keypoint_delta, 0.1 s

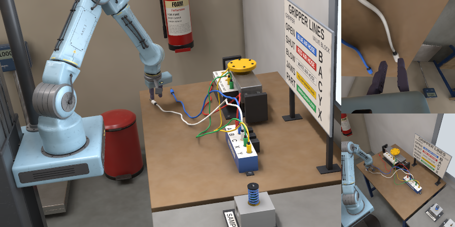R -164 822 1900, -10 97 20, -89 0 -46, 24. Camera 870, -5 43 90, 99 11 0

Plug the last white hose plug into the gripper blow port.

R499504502498498505497498507
